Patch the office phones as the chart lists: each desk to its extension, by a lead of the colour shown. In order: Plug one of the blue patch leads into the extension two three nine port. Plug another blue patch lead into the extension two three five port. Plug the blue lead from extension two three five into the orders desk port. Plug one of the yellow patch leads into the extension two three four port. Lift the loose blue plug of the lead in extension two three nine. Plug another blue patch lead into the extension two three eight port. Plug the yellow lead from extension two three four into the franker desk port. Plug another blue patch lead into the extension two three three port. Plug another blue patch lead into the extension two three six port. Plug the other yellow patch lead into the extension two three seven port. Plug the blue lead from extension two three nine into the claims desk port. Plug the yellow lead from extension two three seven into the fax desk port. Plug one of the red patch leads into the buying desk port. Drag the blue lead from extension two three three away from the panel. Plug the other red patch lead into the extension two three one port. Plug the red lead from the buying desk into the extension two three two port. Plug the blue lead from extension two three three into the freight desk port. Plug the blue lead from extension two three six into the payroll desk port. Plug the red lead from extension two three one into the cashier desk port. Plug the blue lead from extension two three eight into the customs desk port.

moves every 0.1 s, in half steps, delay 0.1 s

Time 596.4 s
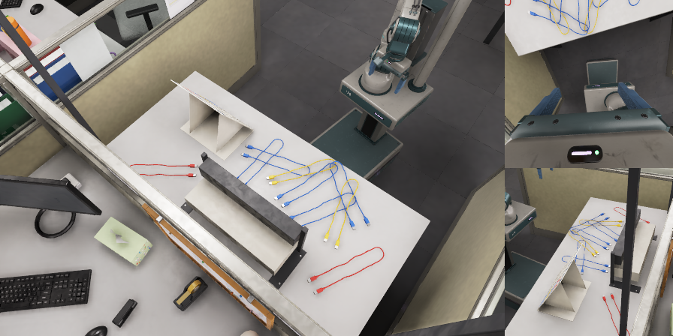C562 R611752473499600500435499576110e643707554

hold
B503500501
B512500504
B525500509
B539501515
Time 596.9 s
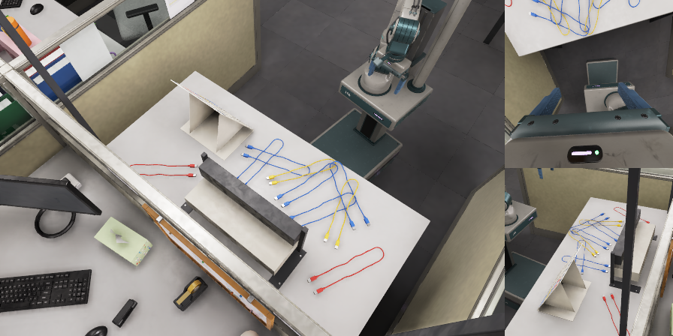C562 R611751472499600500435499576110e642707553

B550501519
B558501521
B563501522
B567502525
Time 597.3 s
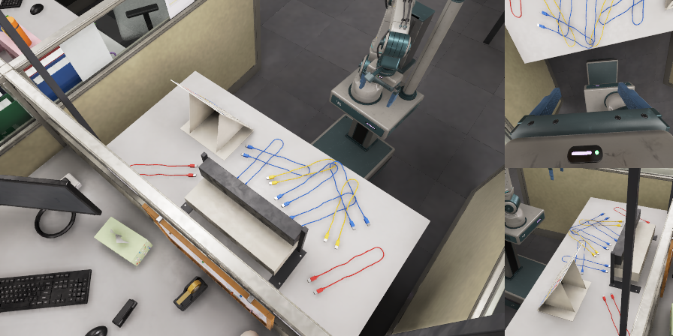C562 R601751457499600500431499573110e629707540

B568502525
B566501523
B561501520
B554501520
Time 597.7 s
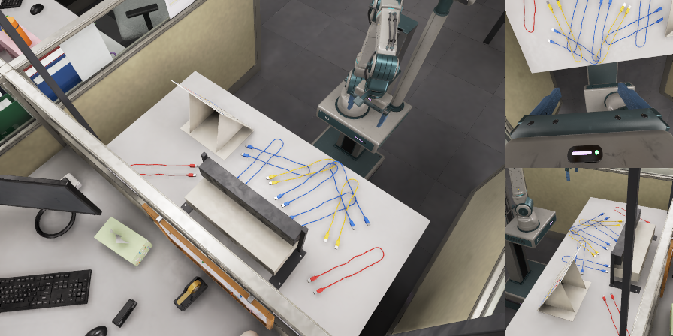C562 R588752435499600500427499568110e610707519

B545501518
B534501512
B522500507
hold
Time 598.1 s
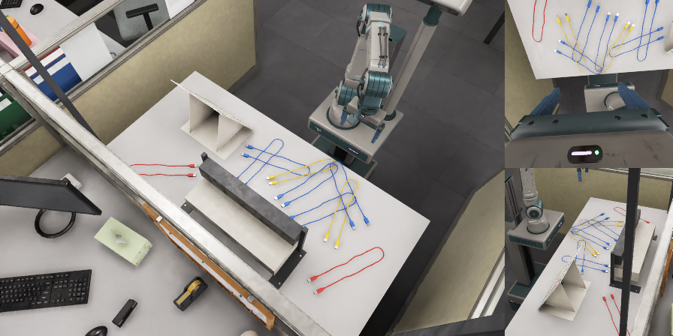C562 R579752418499600500423499564110e598707504

hold
hold
hold
hold
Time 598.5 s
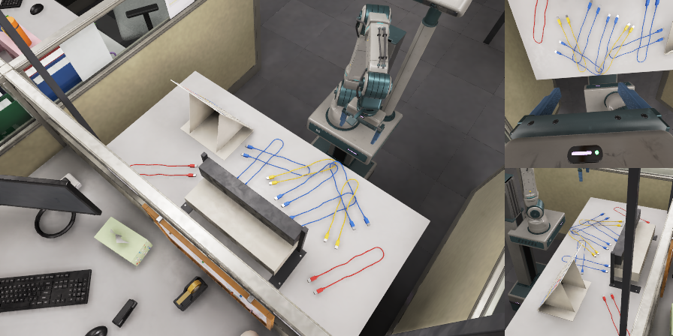C562 R579751417499600500423499564110e597707503

hold
hold
E490506
E466519
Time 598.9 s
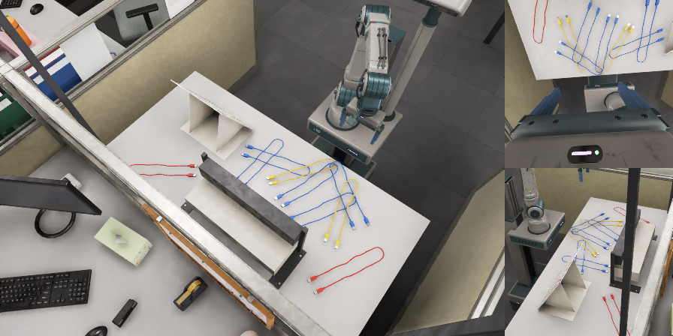C562 R579752417499600500423499564110e597707503

E439535
E424543
E433538
hold
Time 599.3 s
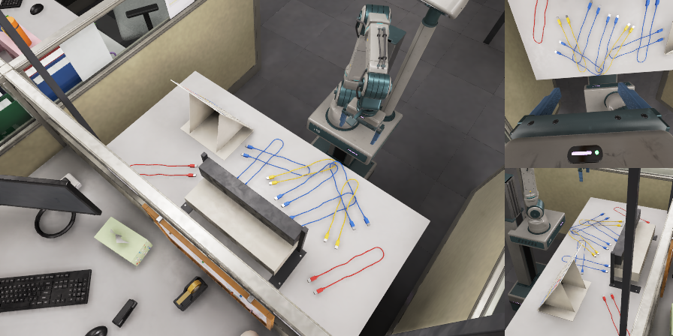C562 R579752417499600500423499564110e597707503

hold
hold
hold
hold
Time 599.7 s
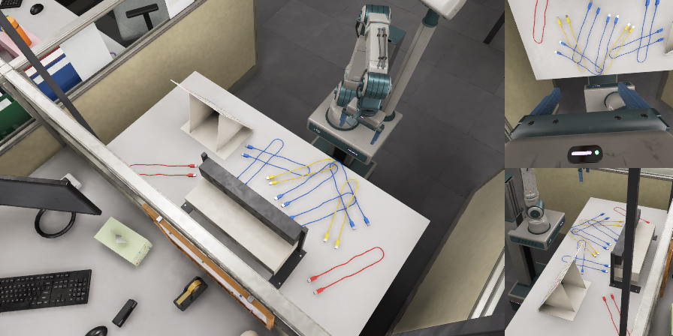C562 R579752417499600500423499564110e597707503

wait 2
R483510508500508504460
R465522518499516509460
R443532530499524513462
R430540536499530516500
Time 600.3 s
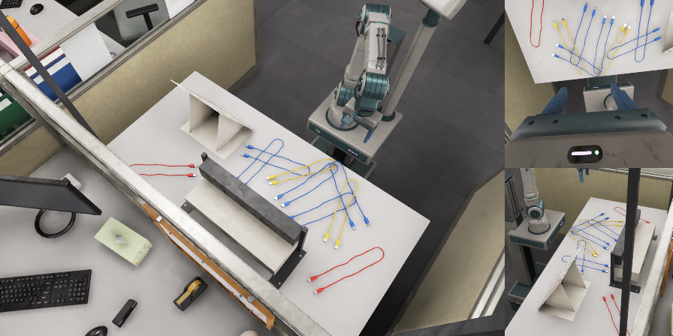C562 R576754419496600500426497568070e597707504

R423544539501534517500
R420546539501534517500
R419544541503534518500
R421544542503534518500
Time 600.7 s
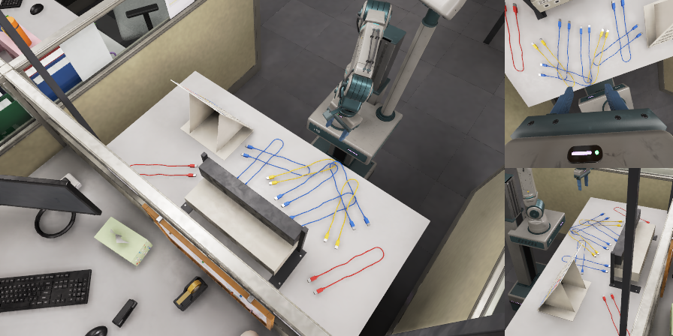C562 R561762426485599502444490582060e599707509

R423544543505534518500
R423546543505534518500
R423544543508532517500
R423544543508532517500
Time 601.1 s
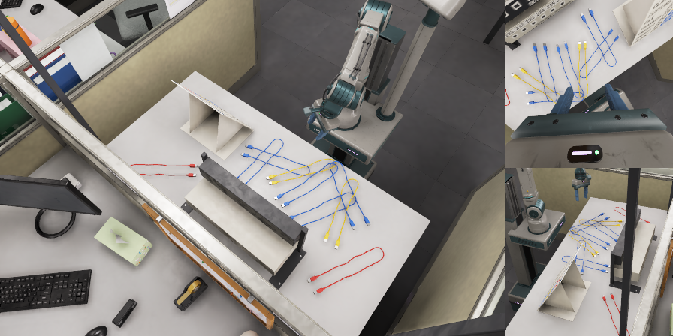C562 R544772435474596510468482593060e599707508

R423544543509532515500
R423544543509532515500
R424544544512532515500
R424544544512532515500
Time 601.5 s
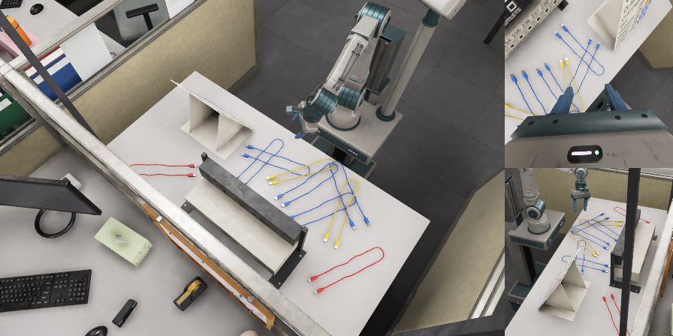C562 R528781444468592523492474596060e595707503

R427544544513530513500
R426544545514530511500
R427544544512530510500
R426544545512530510500
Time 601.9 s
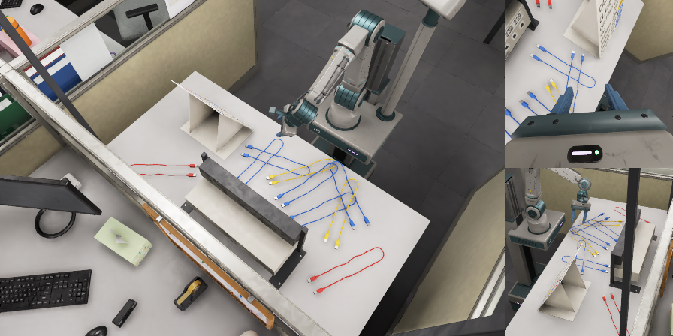C562 R513790454467586538516465592060e588708493

R427542544515530510500
R427542544516530508500
R428544542517530506500
R431546544516528505500
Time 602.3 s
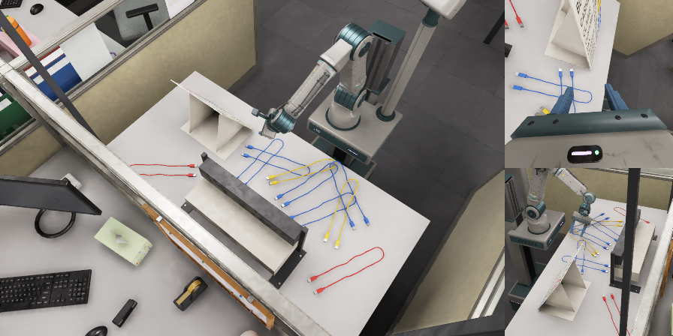C562 R498799463471579554538458582060e576712481

R435554542514526504500
R445562534512522503500
R465562521509514501500
R486552510
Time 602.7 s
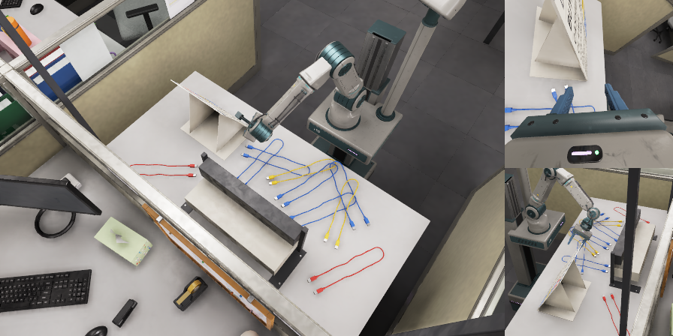C562 R485810471481572566553451569060e561720469

R498528503
hold
hold
hold
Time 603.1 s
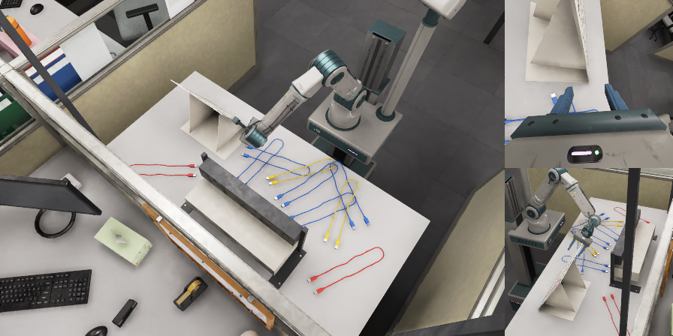C562 R483817472482571568555450567060e557724465

R486498507500500500475
R471496515
R460494522
R460496522499500502500
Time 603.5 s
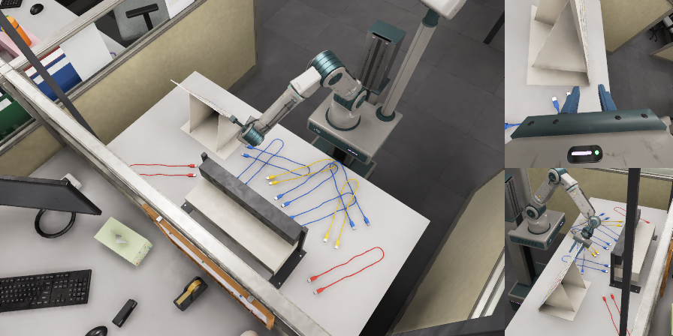C562 R479816474482571568555450567035e556724466

R468506524
R480516528
R487522527
R492522523
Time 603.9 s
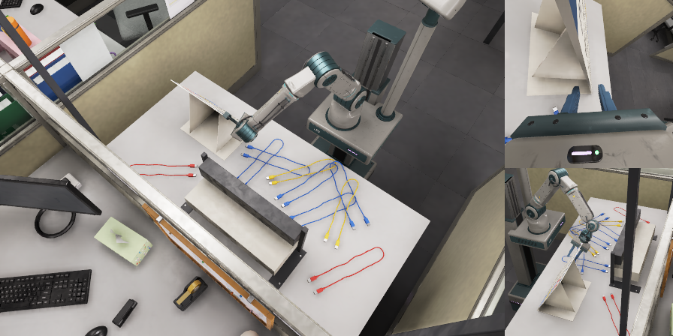C562 R473818480482571568555450567035e552726466

R496516514
hold
hold
hold
R500500500500500500465
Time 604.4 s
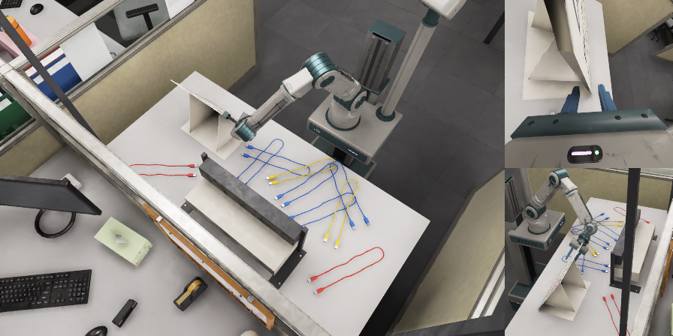C562 R472821482482571568555450567035e550727466

hold
hold
hold
hold
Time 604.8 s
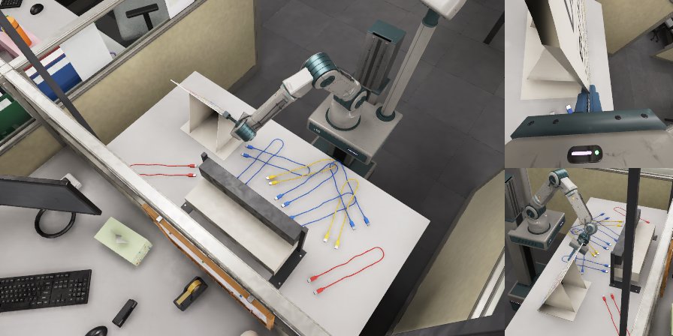C562 R472821482482571568555450567002e550727466

hold
R493500507
R481500519
R468500532
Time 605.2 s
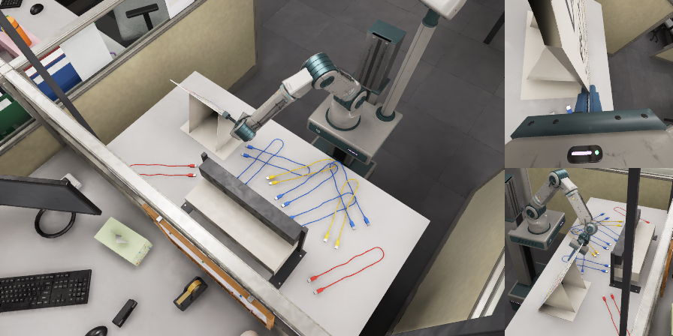C562 R472821483482571568555450566003e550727466

R462502537
R458502540
R457502541
R456502543
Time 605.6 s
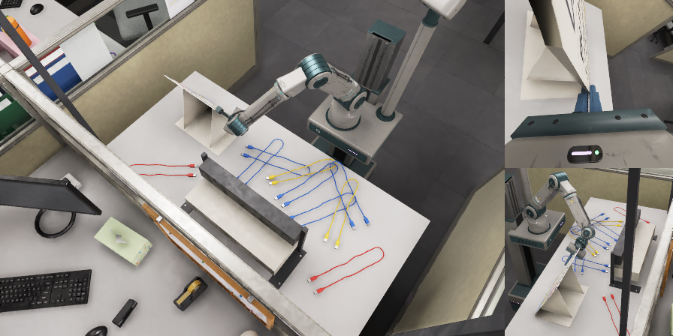C562 R465821489482571568555450566003e546729468

R459502542
R457502541
R457502541
R457502541
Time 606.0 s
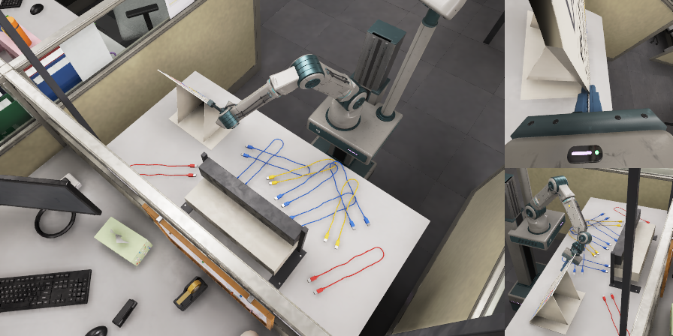C562 R455821499482571569555449566003e540732470

R460502541
R459502542
R457502541
R457502541
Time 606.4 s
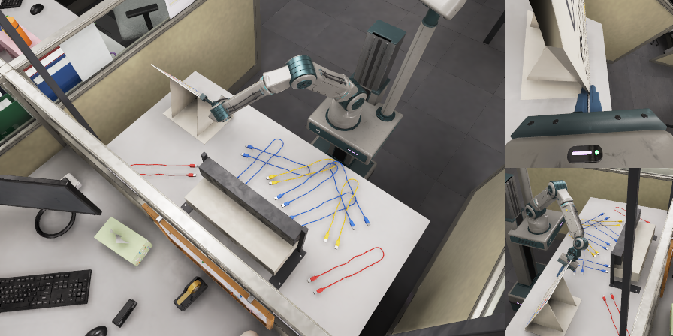C562 R447820507482571569555449566003e535735473

R457502541
R457502541
R457502541
R457502541
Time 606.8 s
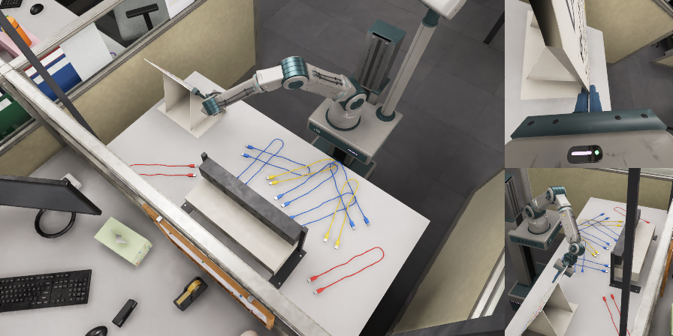C562 R438820516483571569555449566003e529740477

R457502541
R462502537
R468502532
R477502521
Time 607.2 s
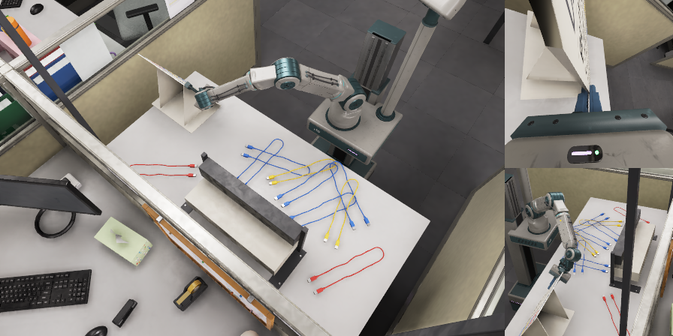C562 R431820523483570569555449566003e523745481

R489502510
hold
hold
R500502500499500502525
hold
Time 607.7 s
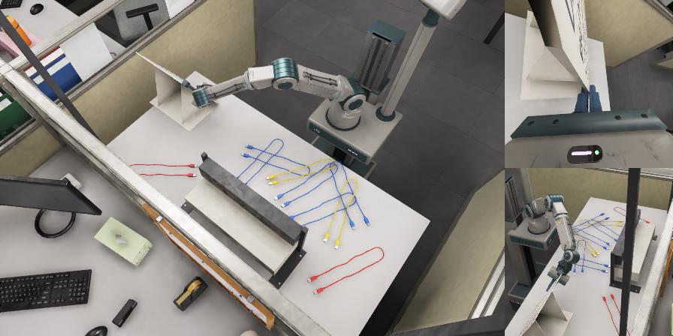C562 R428820526482570569555449566003e521747483

hold
hold
hold
hold
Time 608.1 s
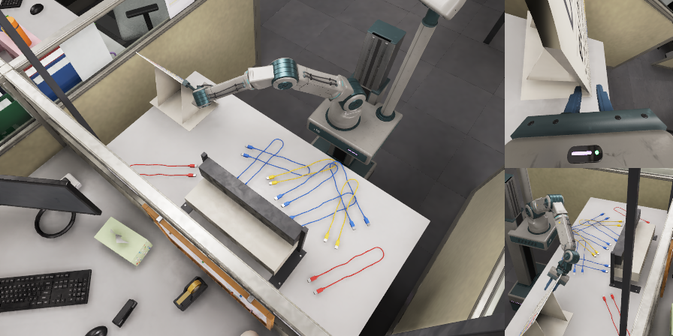C562 R428821526482571569555450566028e521747483

R502498497
R516494486
R532488473e526470493
R543480463
R544480457499498502500
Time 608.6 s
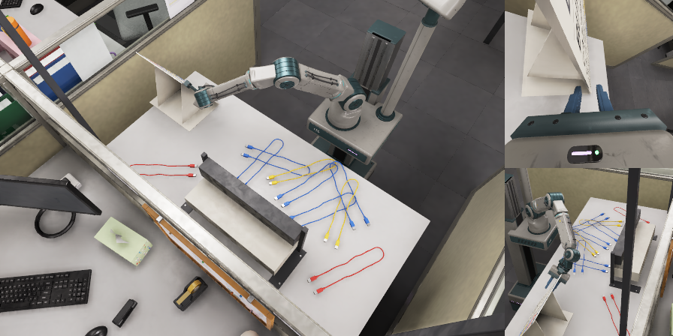C562 R431820523482571568556450566028e523744482

R541490448496488502500
R535500434493478503500
R529508428491470504500
R523514427490466505500
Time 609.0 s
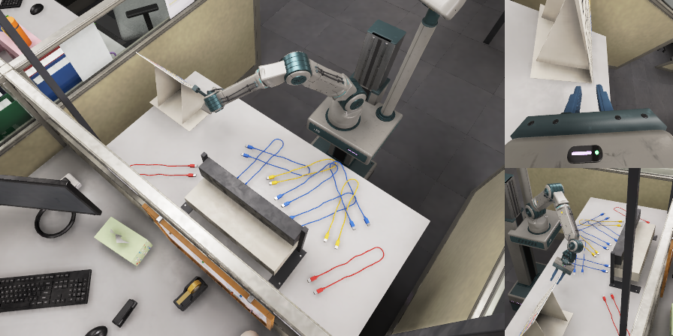C562 R439817513475572565551453572028e533735478

R520518427488464504500
R520518427488464504500
R520516427488464504500
R520516427486464503500
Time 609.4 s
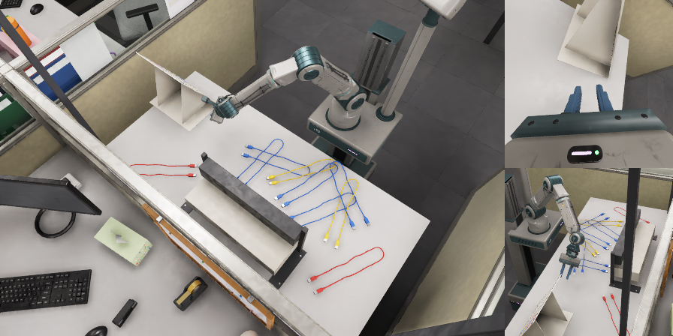C562 R444821498458575551532460586028e542728477

R521516426487464501500
R523516427488464500500
R522514424487464499500
R523516427487464499500
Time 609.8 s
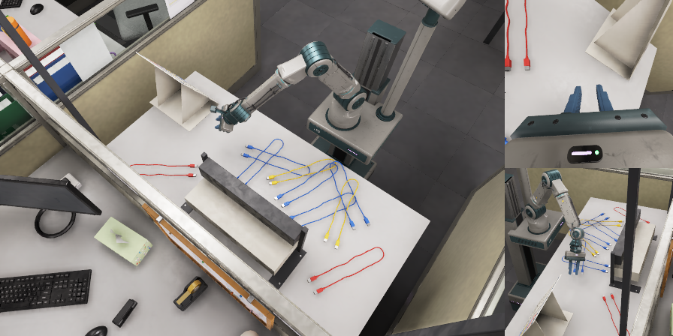C562 R447824484448578534512467594028e548724477

R523516427487464499500
R524516425488464497500
R524514425488464497500
R525514428488464497500
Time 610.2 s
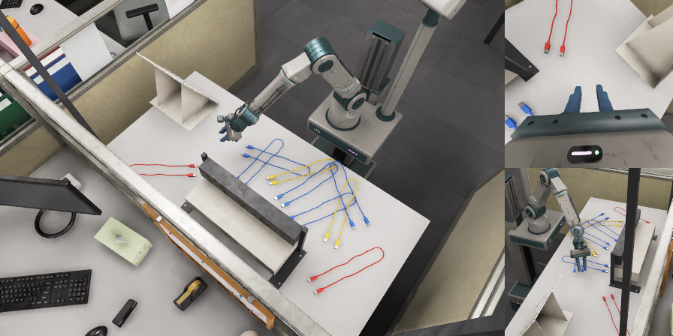C562 R453828467443581510484477596028e551722479

R529516426487464494500
R529516426487464494500
R527516427488464492500
R529518426490462494500
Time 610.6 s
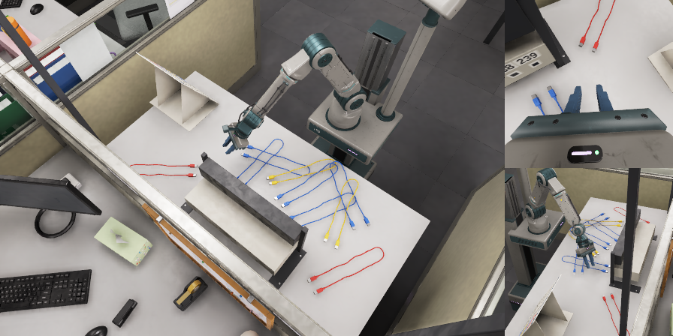C562 R458831452446583489459486590028e549721484

R529516426491462492500
R530518427489464491500
R527528432489466491500
R524540440491470492500
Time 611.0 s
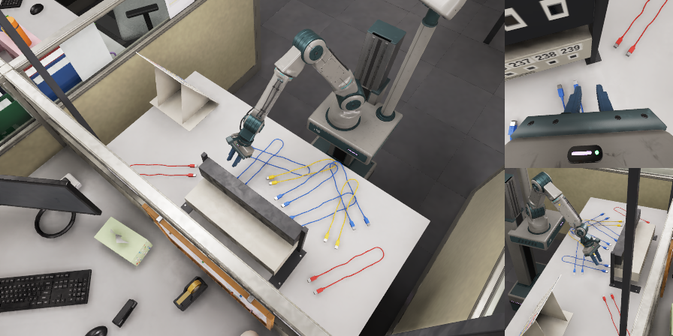C562 R464835436456585470437494577028e541725494

R518548461494480494500
R508546484497490498500
R503530495
R501512498
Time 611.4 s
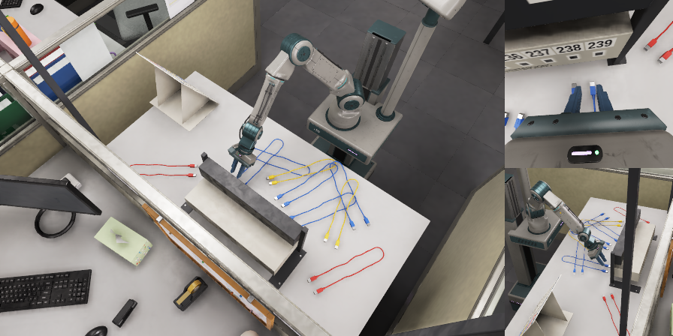C562 R468842428464585461426500567028e532732497

hold
hold
hold
R493520503
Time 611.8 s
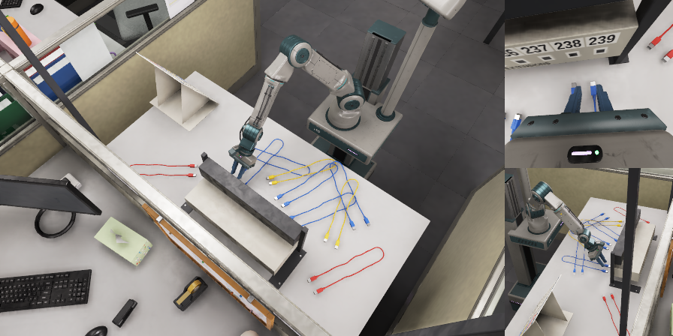C562 R468845428465585460425500567028e531732496

R490538505503498499500
R488550504
R490548505
R495546504
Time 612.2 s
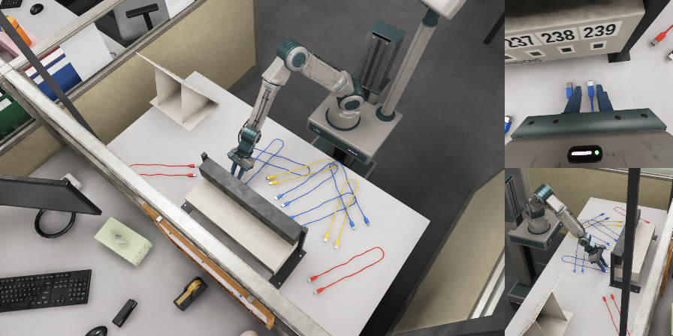C562 R466851428465585461425500566028e528736494

R497538501
R500522500
hold
hold
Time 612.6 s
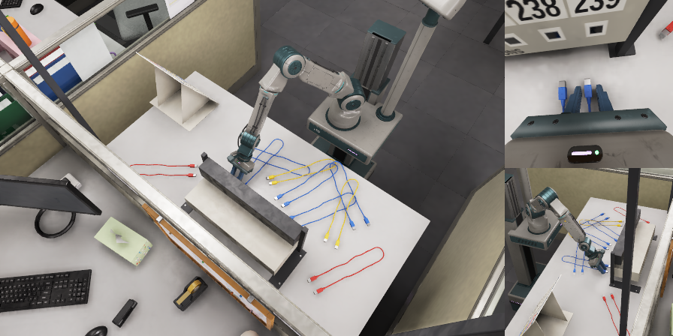C562 R466859429465585461425500566028e525739490

R502496501
R503490502
R503492502
R503502502
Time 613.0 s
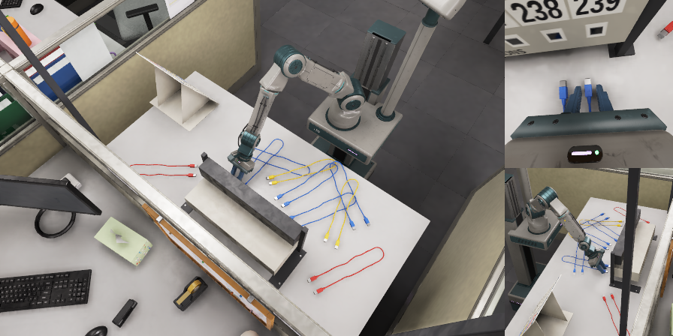C562 R466858429465585461425500566028e526739490

R502508501
hold
R502500501
hold
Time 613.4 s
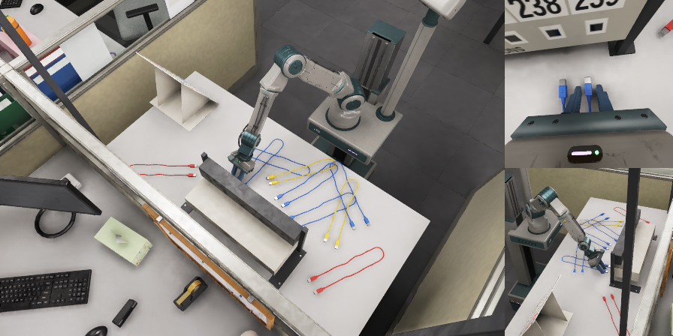C562 R466858429465585461425500566028e526739490

R500500500500500500472
hold
hold
hold
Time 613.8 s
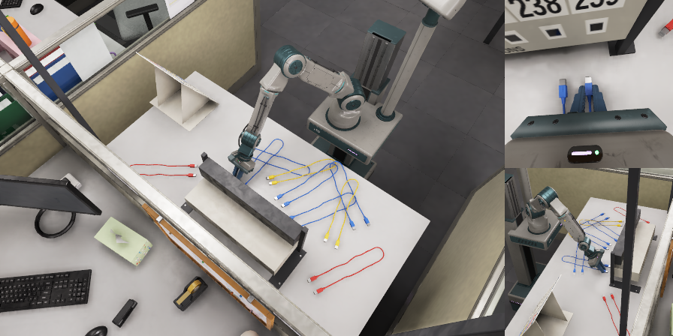C562 R466858429465585461425500566013e526739490

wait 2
R500478500
R502454501
R504428505
R504418512500498500500e524472570
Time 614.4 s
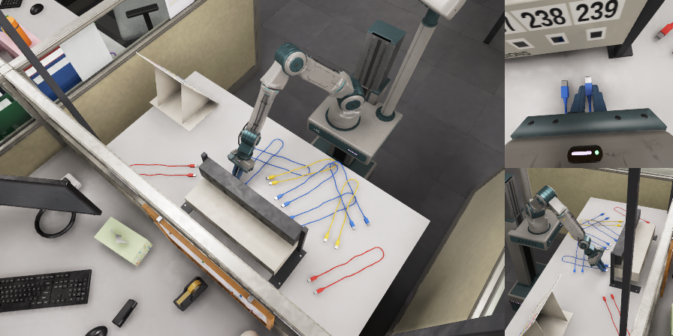C562 R466854429465585461425500566013e527737493

R506420532e525476587
R501436546497496501500e521484587
R485468519e498502548
R468498480e473524504
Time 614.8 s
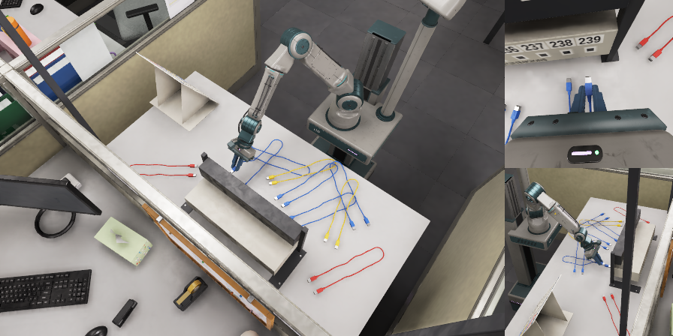C562 R467839435465585460424500565013e533731508

R460514458
R469512463
R484504480
hold
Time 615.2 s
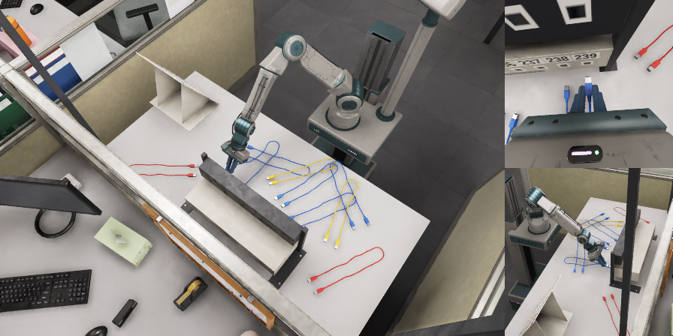C562 R461839430466585459423500564013e527736507

hold
hold
hold
hold
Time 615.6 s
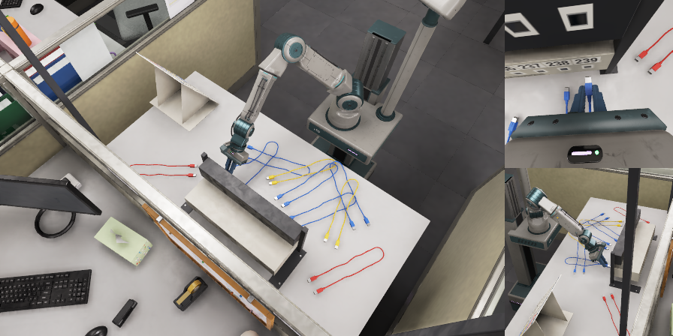C562 R460840429466585459423500564013e527737506

R493498496503500499500
R489496491
R487498487
R488498485
